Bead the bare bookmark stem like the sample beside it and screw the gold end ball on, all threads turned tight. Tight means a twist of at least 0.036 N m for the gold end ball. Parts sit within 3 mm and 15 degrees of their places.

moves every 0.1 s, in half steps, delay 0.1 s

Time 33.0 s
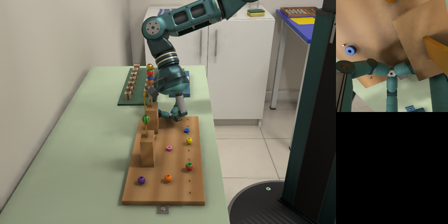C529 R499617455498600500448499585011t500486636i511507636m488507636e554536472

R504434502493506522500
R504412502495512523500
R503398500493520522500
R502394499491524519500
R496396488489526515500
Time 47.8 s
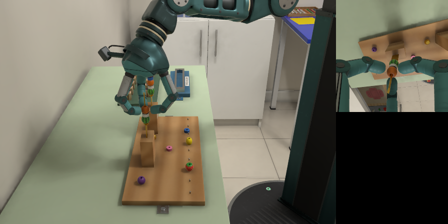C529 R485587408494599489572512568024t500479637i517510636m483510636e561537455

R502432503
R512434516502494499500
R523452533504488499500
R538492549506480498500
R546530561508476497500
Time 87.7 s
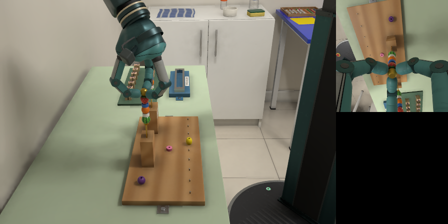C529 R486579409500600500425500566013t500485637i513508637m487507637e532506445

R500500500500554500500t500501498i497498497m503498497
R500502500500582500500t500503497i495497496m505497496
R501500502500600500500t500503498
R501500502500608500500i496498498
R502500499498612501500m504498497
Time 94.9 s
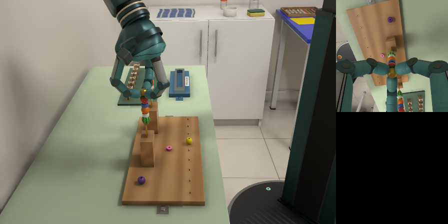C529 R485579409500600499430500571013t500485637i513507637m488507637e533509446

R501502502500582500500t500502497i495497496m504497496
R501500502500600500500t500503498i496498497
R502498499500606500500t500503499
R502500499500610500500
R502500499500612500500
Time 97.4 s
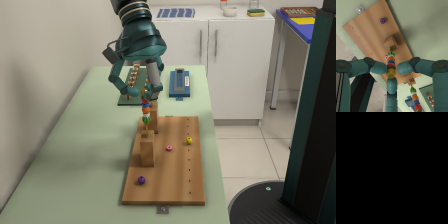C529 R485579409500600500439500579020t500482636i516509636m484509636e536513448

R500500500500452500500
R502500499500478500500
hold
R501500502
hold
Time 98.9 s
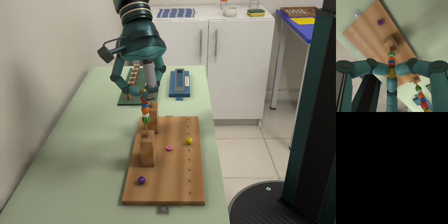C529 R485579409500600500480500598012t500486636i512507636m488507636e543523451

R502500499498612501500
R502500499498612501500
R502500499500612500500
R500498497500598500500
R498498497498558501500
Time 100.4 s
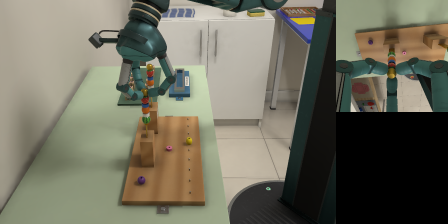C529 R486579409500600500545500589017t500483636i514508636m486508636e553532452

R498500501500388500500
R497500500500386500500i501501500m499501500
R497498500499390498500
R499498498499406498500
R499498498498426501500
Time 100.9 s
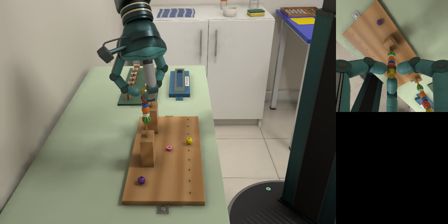C529 R485579409500600500451500587020t500482636i516509636m484509636e538516449

R500500500500434500500
R500500500500450500500
R502498499500476500500
R501502502500494500500
hold
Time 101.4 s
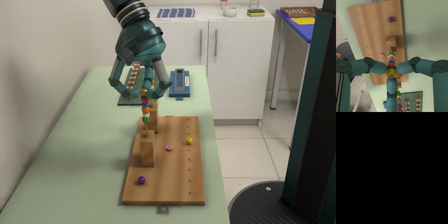C529 R486579409500600499423500564020t500482636i516509636m484509636e531504445

hold
R500500500t500505500i496498500m504498500
R500500500500504500500
R500500500500512500500t500505500i496498500m504498500
R500500500500524500500t500501500i496497500
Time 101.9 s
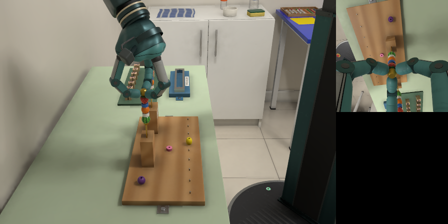C529 R485579409500600499426500567013t500486636i513508637m487508637e532506446

R500500500500552500500t500500499i498499498m502499498
R501502502500580500500t500502497i496498496m505497496
R503502500500596500500t500503498
R502500499500606500500i497498498m503498498
R502500499500610500500t500502499
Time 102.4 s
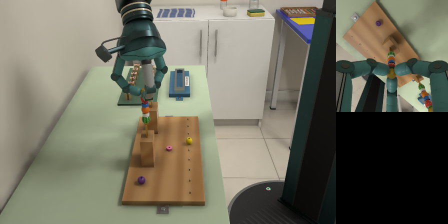C529 R485579409500600500489500599011t500486636i512507636m488507636e545525451

R502500499500612500500
R502500499500614500500m503498498
R502500499498614501500
R500498497498584501500
R500498497498538501500
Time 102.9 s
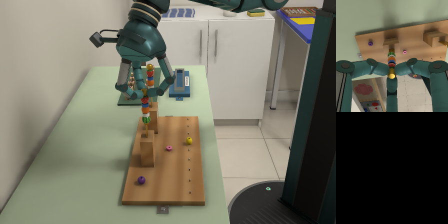C529 R486579409500600500575501566012t500486636i512507636m488507636e556534451

R500500500
hold
R498500501502500499500
R500500500
hold
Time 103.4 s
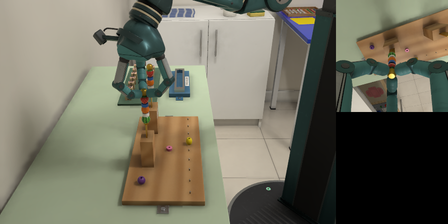C529 R485579409500600500577500563012t500486636i512507636m488507636e557533450

Rt500501499i498499499m502498499
Rt500501500i499500500m501500500
R501500502500496500500t500499500i501500500m499500500
R501500502500486500500t500498500i501501500m499501500
R500500500500468500500t500498500i502501500m498501500
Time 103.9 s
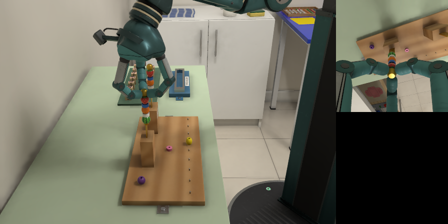C529 R486579409500600500574500567014t500485636i513508636m487508636e556534451

R500500500500434500500t500497500i502501500m498501500
R500500500500402500500t500498500i502501500
R498500501500390500500i502501500m498501500
R497500500500386500500
R497500500500388500500
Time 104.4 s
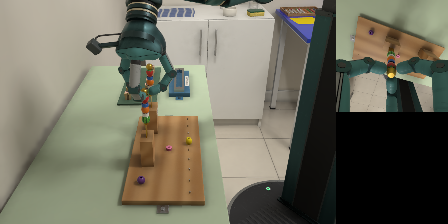C529 R486579409500600501501499600020t500482636i516509636m484509636e547527451

R497498500499392498500
R500498500499410498500
R500498500500428500500
R500500500500436500500
R500500500500456500500
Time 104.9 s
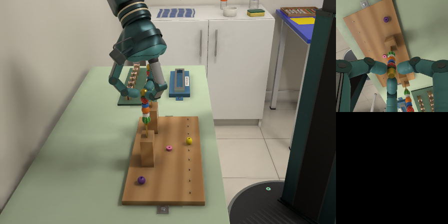C529 R485579409500600500429500570020t500482636i516509637m484509636e533508446

R502500499500480500500
R502502499500496500500
R500500500
Rt500501501i499499500m501499500
Rt500505501i496497500m504498500
R500500500500502500500t500505500
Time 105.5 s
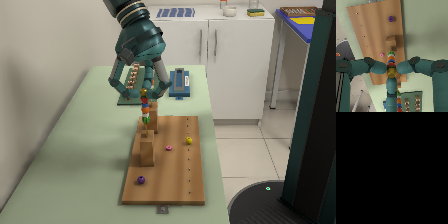C529 R486579409500600500423500564017t500484637i515509637m485509637e531504445

R500500500500510500500t500505500i496497500m504497500
R500500500500520500500t500500499i499500500m501500500
R501502502500544500500t500501498i497498497m503498497
R501502502500572500500t500503497i495497496m505497496
R501500502500592500500t500503498i496498497
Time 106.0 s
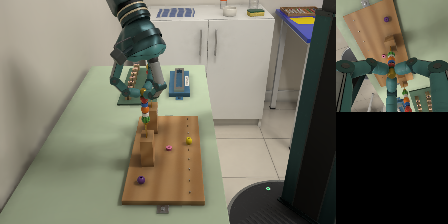C529 R485579409500600500448500585012t500486636i512507636m487507636e537516448

R500500500500602500500m504498498
R502500499500608500500
R502500499498612501500
R502500499498614501500
R502498499500614500500
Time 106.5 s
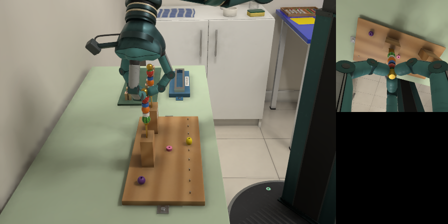C529 R485579409500600500543500590012t500486636i512507636m487507636e553531452

R500498497500596500500
R500498497498552501500
R502500499500516500500
hold
hold
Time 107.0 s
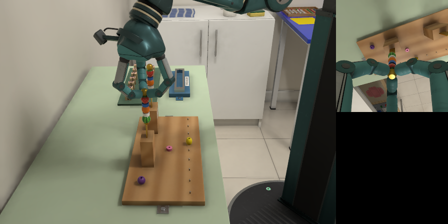C529 R485579409500600500578500563012t500486636i512507636m487507636e557534450

Rt500501500i498499499m502498499
R500500500500496500500t500501500i499500500m501500500
R500500500500488500500t500499500i501500500m499500500
R500500500500474500500t500498500i501501500m499501500
R501500502500440500500t500497499i502501499m498501499
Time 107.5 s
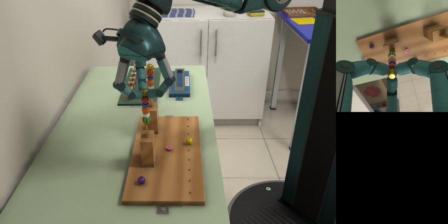C529 R486579409500600500571500570014t500485636i513508637m486508637e556533451

R501502502500406500500t500497499i502501499m498501499
R498500501500392500500t500498500i502501500m498501500
R497498500500388500500
R497500500500386500500t500499501i501501501
R499500498500390500500
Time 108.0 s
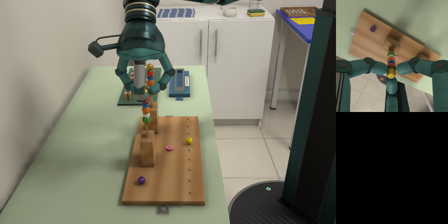C529 R486579409500600501484499599019t500482636i515509636m484509636e544524451

R499498498497408500500
R499498498499426498500
R498500501500434500500
R500500500500450500500
R502500499500476500500
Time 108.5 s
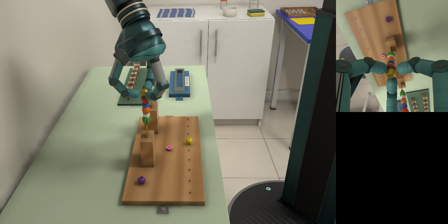C529 R485579409500600499425500566020t500482637i516509637m484509636e531505445

R502500499500494500500
hold
hold
Rt500505500i496497500m504498500
R498500501500504500500
R498500501500512500500t500505500i495497500m504498500
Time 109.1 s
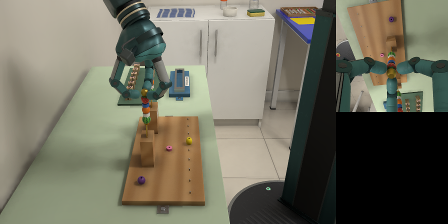C529 R486579409500600499423500564016t500484637i514508637m486508636e531504445

R501500502500524500500t500500499i498499500m501500500
R501502502500552500500t500501499i497498498m503498498
R501502502500578500500t500503497i495497495m505497496
R503500500500596500500t500504497i494497495m506496495
R502500499500606500500
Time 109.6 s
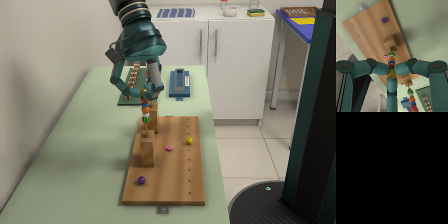C529 R485579409500600500459500591011t500486636i511507636m487507636e541521450

R502500499500612500500i495497497
R502500499500614500500m505497497
R502500499500612500500
R502498499500612500500
R500498497500584503500
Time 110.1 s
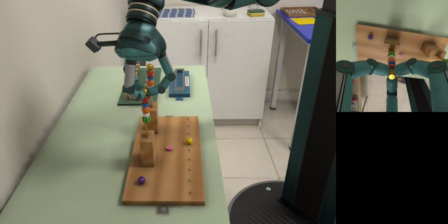C529 R485579409500600500557500582011t500486635i511507636m487507636e555533451

R500500497500538503500
hold
hold
R500500500500500500500
hold
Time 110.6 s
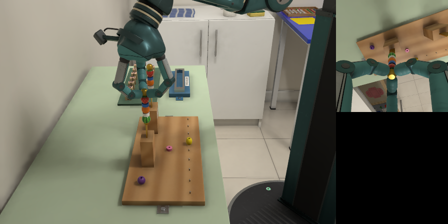C529 R485579409499600500577501563011t500486635i511506636m487507636e557534451

Rt500502499i497498498m504497498
Rt500501499i499499499m501499499
R501500502502496499500t500499500i501500500m499500500
R501500502500488500500t500498500i501501500m499501500
R500500500500472500500t500498500i502501500m498501500
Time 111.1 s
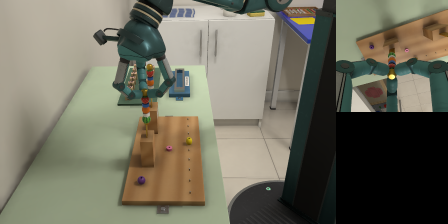C529 R486579409499600500575500566014t500485636i512507636m486508636e557534451

R500500500500436500500t500497500i502501500m498501500
R500500500502404499500t500498500
R498500501499390498500i502501500
R497500500499386498500t500499500i502501500
R498500501500388500500
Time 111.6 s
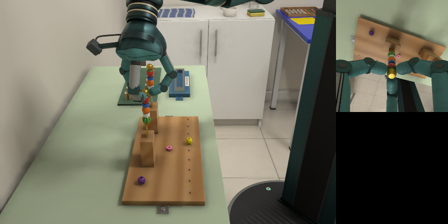C529 R486579409500600500502500600019t500482636i515509636m484509636e547527452

R498498501498392501500t500499501
R499498498497408500500
R499498498499426498500
R499500498500436500500
R500500500500454500500
